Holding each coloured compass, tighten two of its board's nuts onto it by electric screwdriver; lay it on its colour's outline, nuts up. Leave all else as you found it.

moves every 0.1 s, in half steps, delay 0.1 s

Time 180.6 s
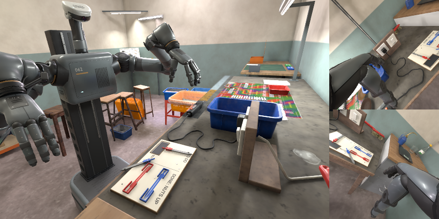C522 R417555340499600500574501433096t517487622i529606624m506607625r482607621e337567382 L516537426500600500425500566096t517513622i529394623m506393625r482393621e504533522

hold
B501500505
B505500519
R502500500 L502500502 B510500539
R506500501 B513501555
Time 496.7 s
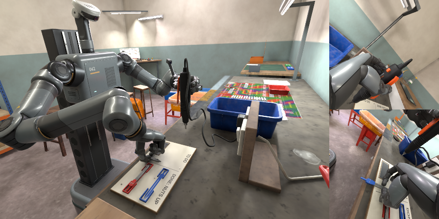C522 R483588364501600495569502573000t517533608i524552609m506545564r486542557e383557363 L516536398470502405405500530041t516482624i526425624m506425625r487461559e487568531

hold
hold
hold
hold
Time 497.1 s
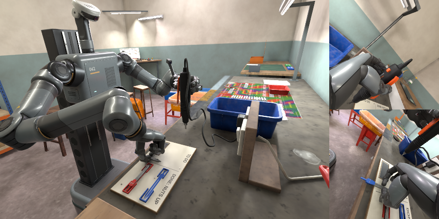C522 R483588364501600495569502573000t517533608i524552609m506545564r486542557e383557363 L516536398470502405405500530041t516482624i526425624m506425625r487461559e487568531

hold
Rt502508497r500499500
hold
Rr500499501
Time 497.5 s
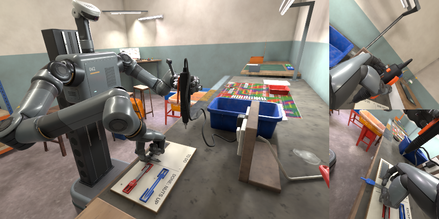C522 R483588364501600495569502573000t517533608i524552609m506545564r487542557e383557363 L516536398470502405405500530041t516482624i526425624m506425625r487461559e487568531

Rr500499501
Rr500499501
Rt502509496r500499501
hold
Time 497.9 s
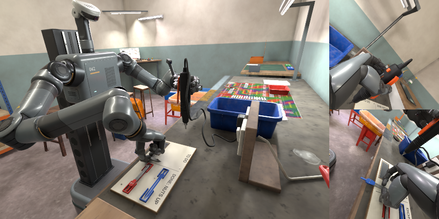C522 R483588364501600495569502573000t517533608i524552609m506545564r487540558e383557363 L516536398470502405405500530041t516482624i526425624m506425625r487461559e487568531

hold
hold
hold
hold
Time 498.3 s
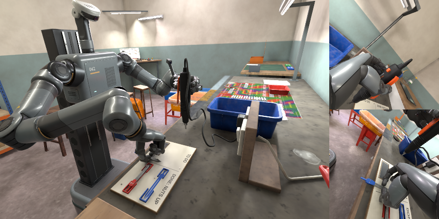C522 R483588364501600495569502573000t517533608i524552609m506545564r487540558e383557363 L516536398470502405405500530041t516482624i526425624m506425625r487461559e487568531

hold
hold
hold
R500490500
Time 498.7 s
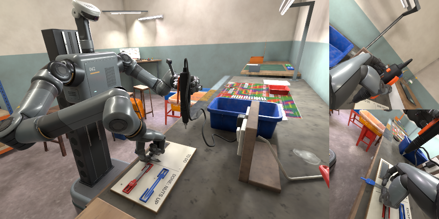C522 R483588364501600495569502573000t517533608i524552609m506545564r487540558e383557363 L516536398470502405405500530041t516482624i526425624m506425625r487461559e487568531

R500478500500502500500
R506472497500510500500
R515476493502518500500 L496498498
R523486490502526500500 L485498483
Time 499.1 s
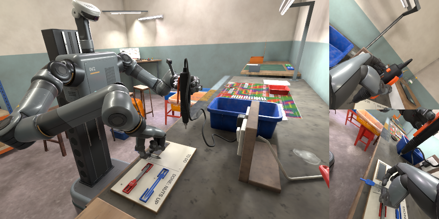C522 R484583363501600496574502568000t517532609i524551608m506545564r487540558e384556363 L516536397470502405405500530041t516482624i526425624m506425625r487461559e487568531

R529494487502534500500 L471500461
R531498485502536500500 L459500444
R531498485502536500500 L450500433500500500500e482514432
R531498487500538500500 L448500431
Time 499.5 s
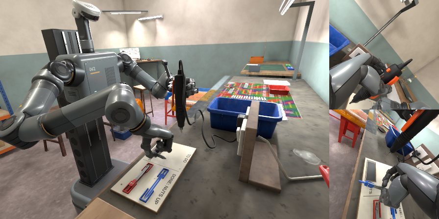C522 R490583361499600497587502550000t517533609i524546603m506545564r487540558e386556363 L510536388470502405405500530041t516482624i526425624m506425625r487461559e485571523

R531500487500538500500r500498500 L450502433
R529500487502536500500 L455502442500500500500
R529500487502534500500 L462500453
R517498491500522500500r500499501 L478498474
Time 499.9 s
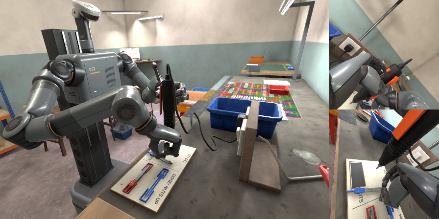C522 R498583357498600499598502521000t518535608i524547604m506545564r487538558e390557364 L499537373470502405405500530041t516482624i526425624m506425625r487461559e478574506

hold
R500498502
hold
R500500502500500500500
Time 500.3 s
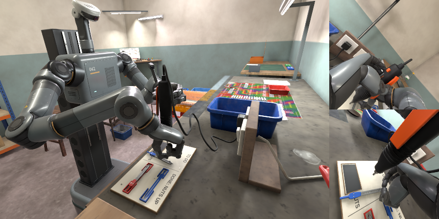C522 R498583357498600499598502517000t518535608i524547604m506545564r487538559e391557364 L498537372470502405405500530041t516482624i526425624m506425625r487461559e477574505

hold
hold
hold
hold
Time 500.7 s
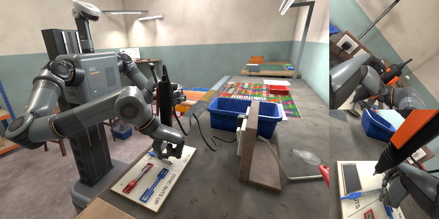C522 R498583357498600499598502517000t518535608i524547604m506545564r487538559e391557364 L498537372470502405405500530041t516482624i526425624m506425625r487461559e477574505

hold
hold
hold
hold
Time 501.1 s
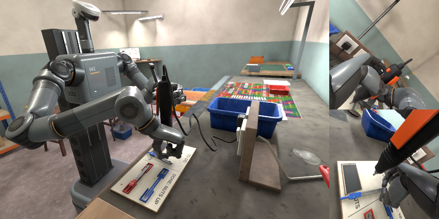C522 R498583357498600499598502517000t518535608i524547604m506545564r487538559e391557364 L498537372470502405405500530041t516482624i526425624m506425625r487461559e477574505

hold
hold
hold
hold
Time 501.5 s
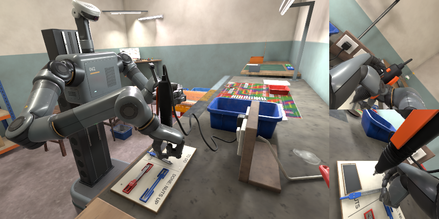C522 R498583357498600499598502517000t518535608i524547604m506545564r487538559e391557364 L498537372470502405405500530041t516482624i526425624m506425625r487461559e477574505

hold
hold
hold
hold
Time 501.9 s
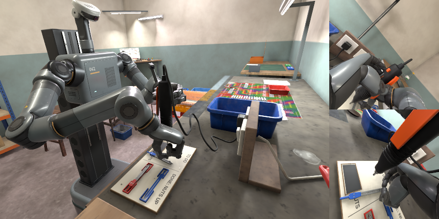C522 R498583357498600499598502517000t518535608i524547604m506545564r487538559e391557364 L498537372470502405405500530041t516482624i526425624m506425625r487461559e477574505

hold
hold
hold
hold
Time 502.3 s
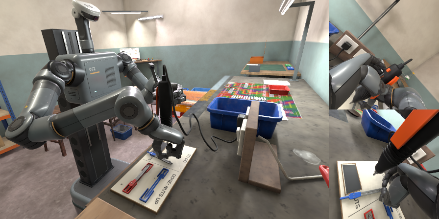C522 R498583357498600499598502517000t518535608i524547604m506545564r487538559e391557364 L498537372470502405405500530041t516482624i526425624m506425625r487461559e477574505

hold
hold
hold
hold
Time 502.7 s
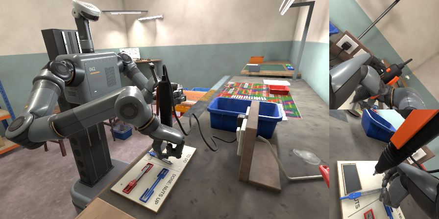C522 R498583357498600499598502517000t518535608i524547604m506545564r487538559e391557364 L498537372470502405405500530041t516482624i526425624m506425625r487461559e477574505

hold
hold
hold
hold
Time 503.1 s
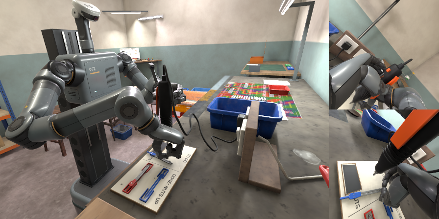C522 R498583357498600499598502517000t518535608i524547604m506545564r487538559e391557364 L498537372470502405405500530041t516482624i526425624m506425625r487461559e477574505

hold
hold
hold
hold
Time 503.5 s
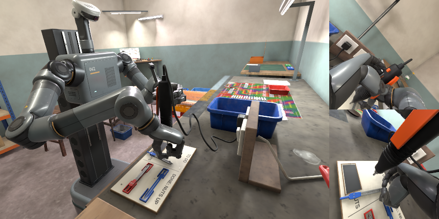C522 R498583357498600499598502517000t518535608i524547604m506545564r487538559e391557364 L498537372470502405405500530041t516482624i526425624m506425625r487461559e477574505

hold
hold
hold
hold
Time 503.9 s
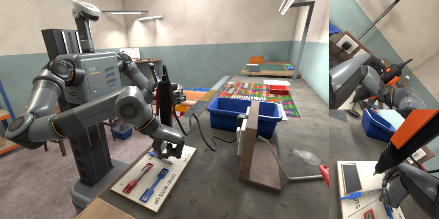C522 R498583357498600499598502517000t518535608i524547604m506545564r487538559e391557364 L498537372470502405405500530041t516482624i526425624m506425625r487461559e477574505

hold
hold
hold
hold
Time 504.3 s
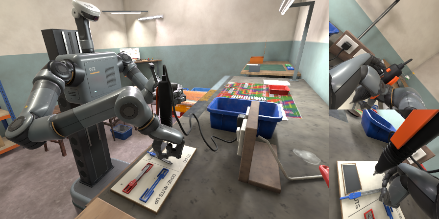C522 R498583357498600499598502517000t518535608i524547604m506545564r487538559e391557364 L498537372470502405405500530041t516482624i526425624m506425625r487461559e477574505

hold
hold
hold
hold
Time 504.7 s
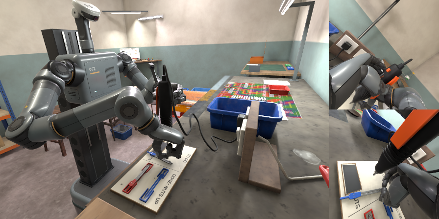C522 R498583357498600499598502517000t518535608i524547604m506545564r487538559e391557364 L498537372470502405405500530041t516482624i526425624m506425625r487461559e477574505

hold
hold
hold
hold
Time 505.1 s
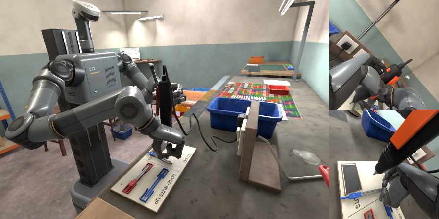C522 R498583357498600499598502517000t518535608i524547604m506545564r487538559e391557364 L498537372470502405405500530041t516482624i526425624m506425625r487461559e477574505

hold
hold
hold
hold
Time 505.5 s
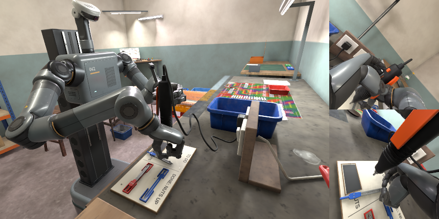C522 R498583357498600499598502517000t518535608i524547604m506545564r487538559e391557364 L498537372470502405405500530041t516482624i526425624m506425625r487461559e477574505

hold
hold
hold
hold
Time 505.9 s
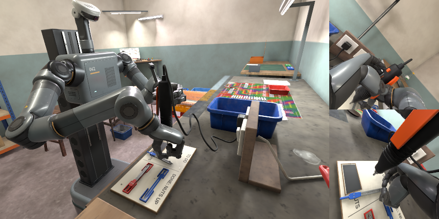C522 R498583357498600499598502517000t518535608i524547604m506545564r487538559e391557364 L498537372470502405405500530041t516482624i526425624m506425625r487461559e477574505

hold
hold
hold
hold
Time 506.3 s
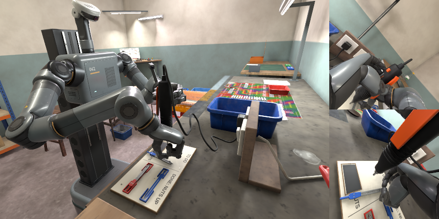C522 R498583357498600499598502517000t518535608i524547604m506545564r487538559e391557364 L498537372470502405405500530041t516482624i526425624m506425625r487461559e477574505

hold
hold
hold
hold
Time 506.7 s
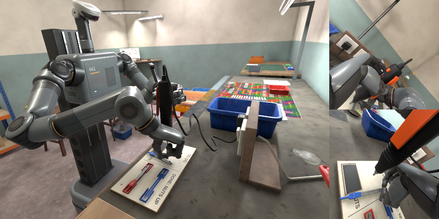C522 R498583357498600499598502517000t518535608i524547604m506545564r487538559e391557364 L498537372470502405405500530041t516482624i526425624m506425625r487461559e477574505

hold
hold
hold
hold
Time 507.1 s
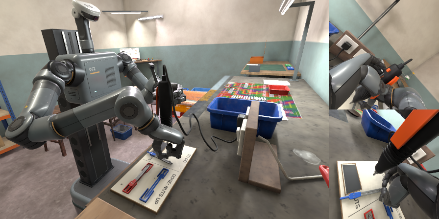C522 R498583357498600499598502517000t518535608i524547604m506545564r487538559e391557364 L498537372470502405405500530041t516482624i526425624m506425625r487461559e477574505

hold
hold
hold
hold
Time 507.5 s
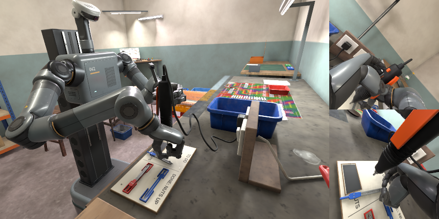C522 R498583357498600499598502517000t518535608i524547604m506545564r487538559e391557364 L498537372470502405405500530041t516482624i526425624m506425625r487461559e477574505

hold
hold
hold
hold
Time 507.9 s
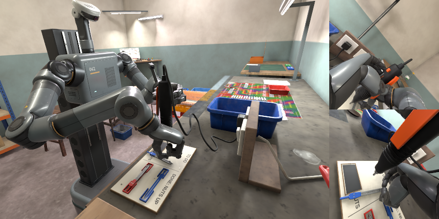C522 R498583357498600499598502517000t518535608i524547604m506545564r487538559e391557364 L498537372470502405405500530041t516482624i526425624m506425625r487461559e477574505

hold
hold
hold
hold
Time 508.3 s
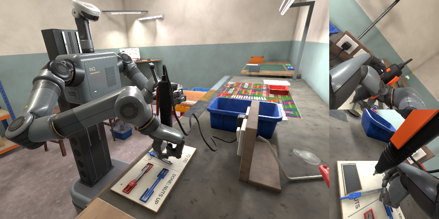C522 R498583357498600499598502517000t518535608i524547604m506545564r487538559e391557364 L498537372470502405405500530041t516482624i526425624m506425625r487461559e477574505

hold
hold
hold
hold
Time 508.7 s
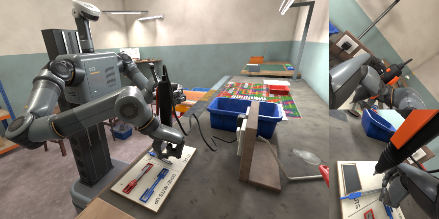C522 R498583357498600499598502517000t518535608i524547604m506545564r487538559e391557364 L498537372470502405405500530041t516482624i526425624m506425625r487461559e477574505

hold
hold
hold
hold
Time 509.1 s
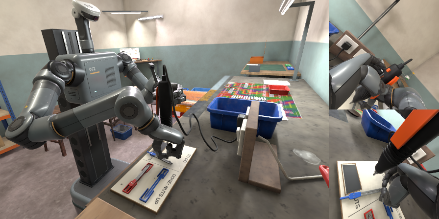C522 R498583357498600499598502517000t518535608i524547604m506545564r487538559e391557364 L498537372470502405405500530041t516482624i526425624m506425625r487461559e477574505

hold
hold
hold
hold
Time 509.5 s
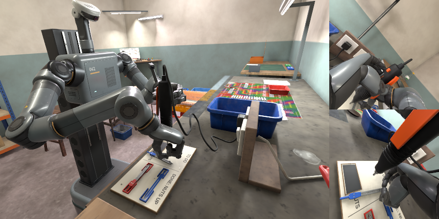C522 R498583357498600499598502517000t518535608i524547604m506545564r487538559e391557364 L498537372470502405405500530041t516482624i526425624m506425625r487461559e477574505

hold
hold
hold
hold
